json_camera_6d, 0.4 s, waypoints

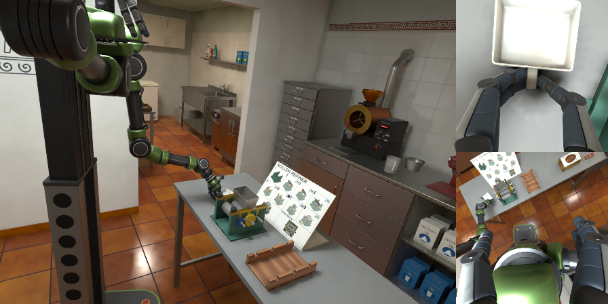R -237 -332 750, 33 86 39, 14 36 -92, 126, tips 0 -75 146, 12 74 147, -12 74 147. L -55 272 1592, 19 78 59, 71 31 -63, 14, tips 0 16 145, 12 -15 147, -12 -17 146. Base. Camera 1666, 10 -93 -34
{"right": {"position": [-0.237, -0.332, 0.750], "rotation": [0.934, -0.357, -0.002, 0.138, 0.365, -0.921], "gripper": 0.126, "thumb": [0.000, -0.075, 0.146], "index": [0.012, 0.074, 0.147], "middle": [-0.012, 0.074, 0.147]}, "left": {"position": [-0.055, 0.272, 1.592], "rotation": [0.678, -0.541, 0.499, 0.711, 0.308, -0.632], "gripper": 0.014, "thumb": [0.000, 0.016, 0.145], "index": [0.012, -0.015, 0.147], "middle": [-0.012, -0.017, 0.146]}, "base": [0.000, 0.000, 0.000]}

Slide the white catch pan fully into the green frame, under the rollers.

{"right": {"position": [-0.236, -0.332, 0.750], "rotation": [0.934, -0.358, -0.002, 0.137, 0.365, -0.921], "gripper": 0.126, "thumb": [0.000, -0.075, 0.146], "index": [0.012, 0.074, 0.147], "middle": [-0.012, 0.074, 0.147]}, "left": {"position": [-0.055, 0.268, 1.590], "rotation": [0.677, -0.540, 0.500, 0.711, 0.306, -0.633], "gripper": 0.000, "thumb": [0.000, -0.004, 0.136], "index": [0.012, 0.001, 0.141], "middle": [-0.012, -0.003, 0.141]}, "base": [0.000, 0.000, 0.000]}
